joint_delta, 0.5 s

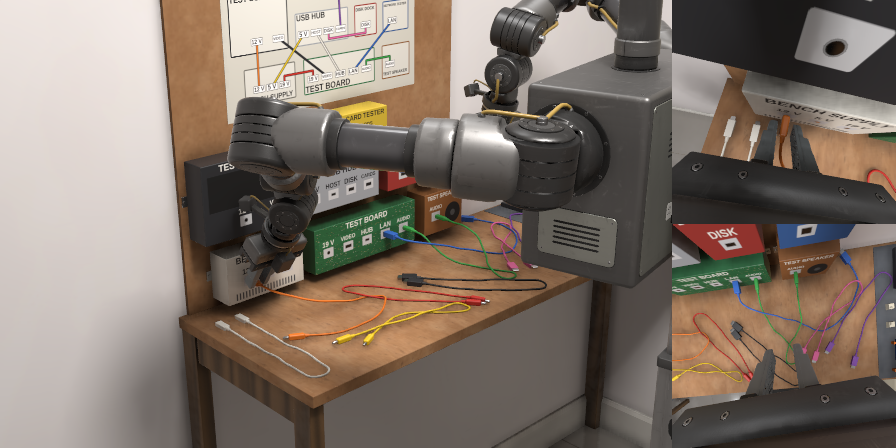R joints 124 36 -119 136 -68 -2 11, 446 -251 215, 26 -3 -97, -9 -100 0, 26. L joints 95 25 -122 92 -40 -25 -38, 670 179 70, 56 -10 -82, -19 -98 -1, 20. Torso joints 728. Base. Camera -486 1358 780, 59 -73 -35, -78 -63 -2

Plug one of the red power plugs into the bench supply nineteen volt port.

R500500500501500500501500 L522522507552492488505501 B500500500
